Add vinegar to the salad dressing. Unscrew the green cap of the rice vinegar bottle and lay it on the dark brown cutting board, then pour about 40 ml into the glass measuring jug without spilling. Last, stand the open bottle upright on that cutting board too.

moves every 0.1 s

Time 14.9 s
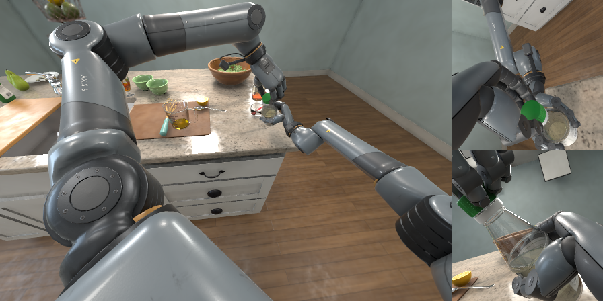C548 R546593390426534558538450578038t516516622i526570623m506573624r485578620e587564263 L540568376529587540428492569025t518477624i525434625m506437624r486441621e435524330

L499500498487461481500
L498501498489467485500
L499501498491470487500
Rt506531493i499485497m500490496r500494499 L499501498492473488500
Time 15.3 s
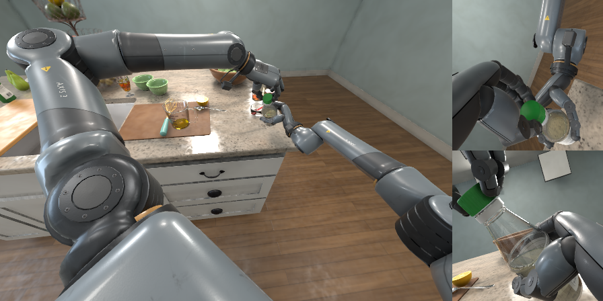C548 R546593390426534558538450578038t516516622i526570623m506573624r485578620e587564263 L540568376529587540406519527025t517476624i525434625m506437624r486441621e424526324

L499501498493476489500
L499501497493478490500
L500501496493478490500
L500501497493476490500
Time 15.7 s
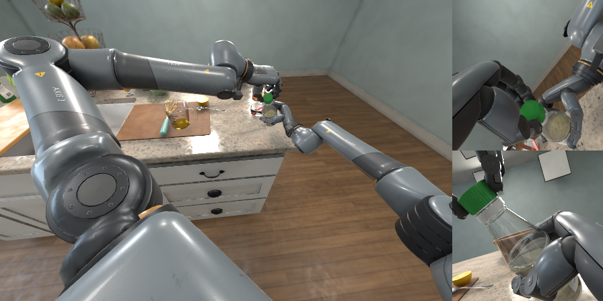C548 R546593390426533558538450578038t517516622i526570623m506573624r485578620e587564263 L540568376530587540409538485025t517476624i525433625m506437624r486441621e420528321

L500501497492474489500
L500501497491473488500
L501501496490469486500
L501500496488462483500e515500512
